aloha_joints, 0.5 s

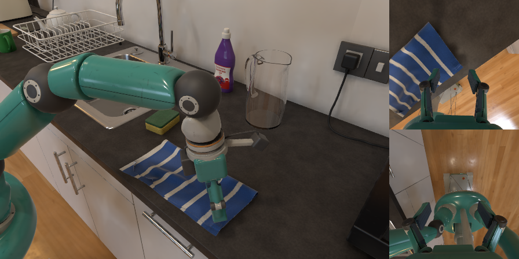R joints -52 31 61 -13 103 50, 365 64 1153, 0 0 -100, 0 -100 0, 96. L joints 20 34 48 -20 82 29, 556 485 1008, 14 7 -99, 76 -64 6, 62. Torso joints 463. Camera 780 192 1444, -56 59 -58, 73 69 -1
[0.345, 0.591, 0.840, -0.348, 1.431, 0.508, 0.65, -0.899, 0.546, 1.069, -0.220, 1.800, 0.879, 1.00, 0.463]

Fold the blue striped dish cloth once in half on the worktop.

[0.305, 0.463, 0.864, -0.363, 1.511, 0.859, 1.00, -0.899, 0.546, 1.070, -0.220, 1.799, 0.879, 1.00, 0.463]
